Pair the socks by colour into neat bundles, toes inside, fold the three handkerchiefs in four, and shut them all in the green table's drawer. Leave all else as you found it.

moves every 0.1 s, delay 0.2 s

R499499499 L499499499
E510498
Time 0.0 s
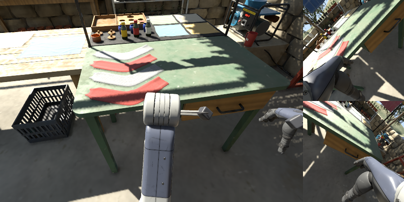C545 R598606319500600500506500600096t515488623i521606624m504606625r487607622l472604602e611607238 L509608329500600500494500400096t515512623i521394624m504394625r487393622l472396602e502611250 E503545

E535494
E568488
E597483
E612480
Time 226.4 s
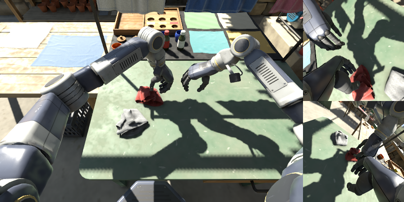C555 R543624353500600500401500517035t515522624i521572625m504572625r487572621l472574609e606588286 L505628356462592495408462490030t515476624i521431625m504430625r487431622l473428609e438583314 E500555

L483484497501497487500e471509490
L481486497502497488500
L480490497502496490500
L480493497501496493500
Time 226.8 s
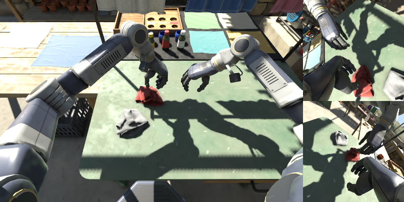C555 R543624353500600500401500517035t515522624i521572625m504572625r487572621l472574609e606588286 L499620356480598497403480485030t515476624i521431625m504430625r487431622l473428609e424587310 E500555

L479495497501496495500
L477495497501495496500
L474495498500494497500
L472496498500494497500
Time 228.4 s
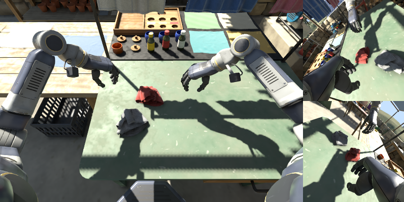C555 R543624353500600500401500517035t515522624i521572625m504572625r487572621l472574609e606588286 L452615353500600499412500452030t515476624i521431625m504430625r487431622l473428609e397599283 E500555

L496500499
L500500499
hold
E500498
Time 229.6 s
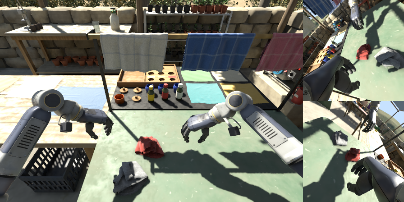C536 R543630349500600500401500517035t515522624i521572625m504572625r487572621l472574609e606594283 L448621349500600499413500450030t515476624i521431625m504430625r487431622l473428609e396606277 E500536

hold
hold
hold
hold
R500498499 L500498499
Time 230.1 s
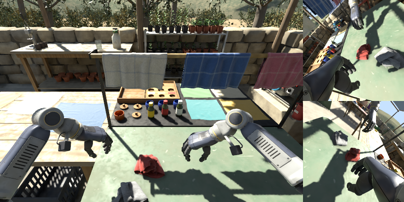C532 R543632349500600500401500517035t515522624i521572625m504572625r487572621l472574609e606595282 L448622349500600499413500450030t515476624i521431625m504430625r487431622l473428609e396607277 E500532

R500493499e500492501 L500493499e499493500
R500485499e500483501 L500485499e500485500
R500478499e499479501 L500478499e500479500
R500474498e499477502 L500474499e500477502
R499474499e499477502 L500474499e499477502
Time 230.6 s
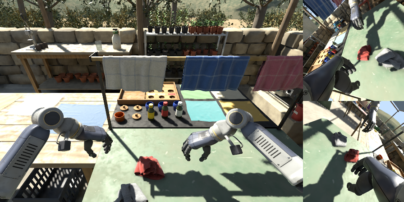C532 R543631349500600500401500517035t515522624i521572625m504572625r487572621l472574609e606595282 L448622349500600499413500450030t515476624i521431625m504430625r487431622l473428609e396607277 E500532

R500477499e499479502 L500477499e500478501
R500480499e499480501 L500480499e500480500
R500481499e499480501 L500481499e500481500
R500481499e499480501 L500481499e501481500
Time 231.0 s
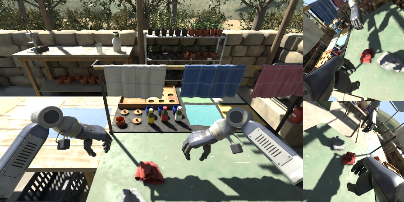C532 R543630349500600500401500517035t515522624i521572625m504572625r487572621l472574609e606594282 L448621349500600499413500450030t515476624i521431625m504430625r487431622l473428609e396606278 E500532

R500485499e499482500 L500485499e501482498
R500493499e499489500 L500492499e501490498
R500498499e499497501 Le501498499
hold
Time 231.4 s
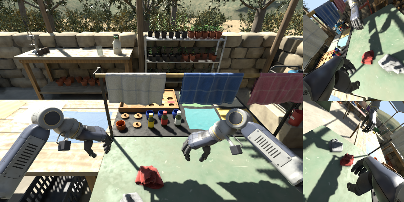C532 R543632349500600500401500517035t515522624i521572625m504572625r487572621l472574609e606595282 L448623349500600499413500450030t515476624i521431625m504430625r487431622l473428609e396607277 E500532

L500499499
hold
R500499498500501500500t500498500i500502500m500502500r500503500l500502500 L500499498500499500500t500503500i500497500m500497500r500496500l500497500
R499499499497505502500t500492500i500508500m500508500r500508500l500506500 L500499499498495497500t500510500i500490500m500490500r500490500l500490500
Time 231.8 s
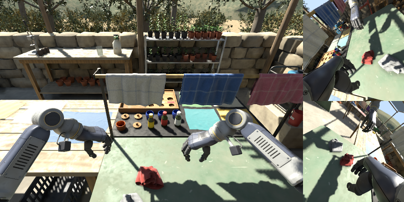C532 R543632349500600500401500517035t515522624i521572625m504572625r487572621l472574609e606595282 L448623349500600499413500450030t515476624i521431625m504430625r487431622l473428609e396607277 E500532

R498499501493511504500 L499499501495490494500
R497499502490514505500l500505500 L498499501493487493500
R497499502490514506500l500503500 L499500501493487493500
R497500502491514506500 L499500501493487493500r500499500
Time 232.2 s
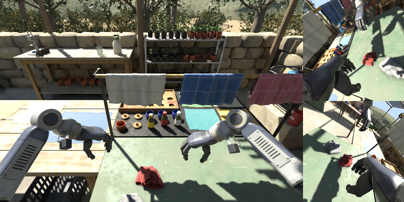C532 R542632349494599491405497531049t515515624i521579625m504579626r487579621l472580609e606596282 L448623349508599493421502439049t515485624i521421625m504421625r487421622l472418609e397609276 E500532

R497500502491514506500 L499499501494488493500
R497499502491513506500 L499499502494488493500
R497499502492513506500 L498500502494488493500
R497500502492513506500e500502498 L498500502494488493500
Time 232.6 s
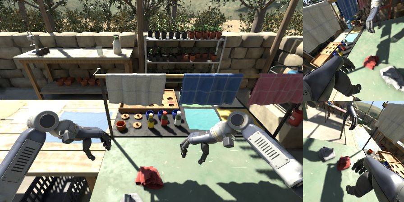C532 R540632350482596479414495551051t515514624i521579625m504579626r487580621l472582609e605599281 L448623350521597486434503425050t515486624i521421625m504420625r487420622l472418609e398611275 E500532

R497500502492513506500 L499500502494488494500
R497499502492512505500 L499500502495488494500e500503497
R497499502493512506500 L499499502495489493500
R497499503493512506500 L499499502495489493500
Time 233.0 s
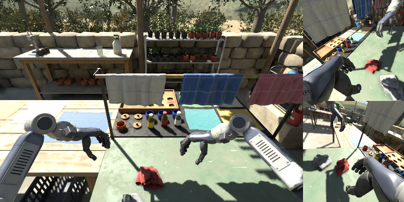C532 R538631351469591472426495567051t515514624i521579625m504579626r487580621l472582609e605600280 L448623351534593482450502414050t515486624i521421625m504420625r487420622l472418609e398613273 E500532

R496500503493512506500 L498500502496489494500
R496500503493512506500 L498500502496489494500
R497499502493512505500 L499499503496489493500
R497499503494512505500 L500500503496490493500
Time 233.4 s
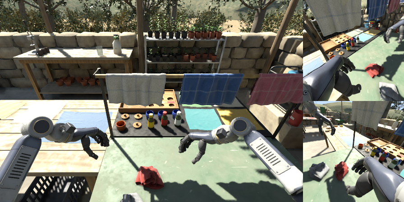C532 R536631353455584469440497580051t515514624i521579625m504579626r487580621l472582609e604603278 L447622353546587483465500406050t515486624i521421625m504420625r487420622l472418609e400616271 E500532

R496500503494511506500e500504496 L499500503496490494500
R496500503494511506500 L499500503496490494500
R497500503495511505500 L499500503496490494500
R497499503495511505500 L499500503497490494500
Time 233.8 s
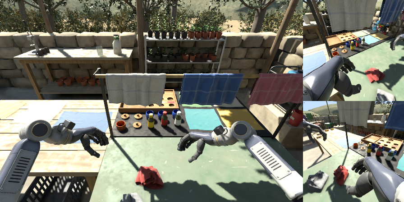C532 R534631355442576470456501590051t515514624i521579625m504580626r487580621l472582609e604605276 L448622355557581485480496402050t515486624i521421625m504420625r487420622l472418609e401618269 E500532

R496499503495511506500 L499499503497491494500
R496500503496510506500 L499500503497491494500
R496500503496510505500 L499500503497491494500
R496499504496510505500 L499499504498491494500e502503496
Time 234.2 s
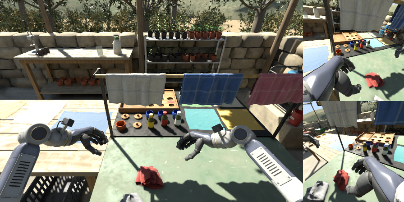C532 R532631357432569475471505595051t515514624i521579625m504580626r487580621l472582609e603609273 L447622357566574490494492400050t515486624i521421625m504420625r487420622l472418609e403621267 E500532

R496499504496510505500 L499500504498491494500
R495499503496510505500 L500500503498491494500
R495499503496510505500e499503497 L500500503498492494500
R496499504497509505500e499502498 L499500504498492495500
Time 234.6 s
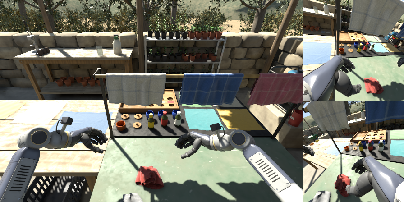C532 R530630360423562482485510598051t515514624i521579625m504580626r487580621l472582609e603611271 L447622359574567498507489401050t515486624i521421625m504420625r487420622l472418609e405623265 E500532

R496499504497509505500e498503498 L499499505498492495500
R495499504497509505500e498504498 L500500504499492494500
R495499504498509505500 L500500504499492495500
R495499504498509505500 L500499504499493495500
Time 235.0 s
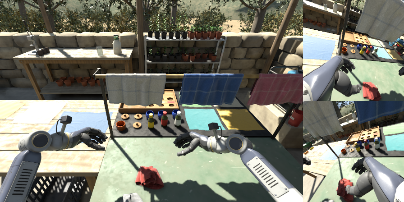C532 R527630362417555491498514599051t515514624i521579625m504580626r487580621l472582609e602613270 L447622362579561505518485403050t515486624i521421625m504420625r487420622l472418609e407625264 E500532

R495498504498509504500 L500499504499493495500
R496498504498508504500 L499500504499493495500
R495499504499508505500 L500500504500494495500
R494499504499508504500 L500500505500494495500
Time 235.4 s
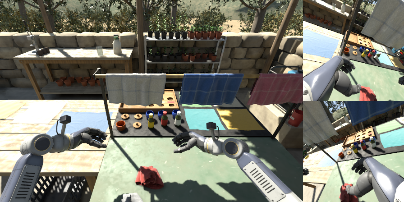C532 R525629365413549500510518598051t515514624i521579625m504580626r487580621l472582609e601615269 L447622365583555513527481406050t515486624i521421625m504420625r487420622l472418609e409627263 E500532

R495499504499508504500 L500500505500493495500
R495499505499508504500 L500499504500493495500
R494498505499507504500 L500499504501494495500
R495498505500507504500e496503502 L500500505501495496500
